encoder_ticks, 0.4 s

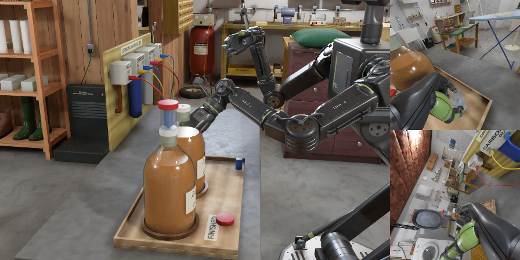R joints 44 22 1 119 -97 76 -82, 445 -86 411, -15 98 16, 93 19 -32, 96, tips 15 -12 123, 21 106 124, 4 106 125, -13 107 122, -28 104 102. L joints 62 23 -58 85 20 -89 104, 648 140 101, 33 -26 -91, -63 -77 -1, 21, tips 15 -21 124, 15 -70 125, 6 -43 70, -10 -40 62, -21 -40 56. Torso joints 345. Camera 600 1366 585, 0 -94 -34, -100 -1 1
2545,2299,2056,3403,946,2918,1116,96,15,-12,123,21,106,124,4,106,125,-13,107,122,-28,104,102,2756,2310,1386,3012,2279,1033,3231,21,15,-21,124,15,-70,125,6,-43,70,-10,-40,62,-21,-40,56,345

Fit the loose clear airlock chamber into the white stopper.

2546,2299,2056,3403,946,2918,1117,96,15,-12,123,21,106,124,4,106,125,-13,107,122,-28,104,102,2831,2335,1416,3053,2344,953,3195,6,16,-38,120,17,-53,121,6,-43,66,-10,-42,58,-21,-40,53,344
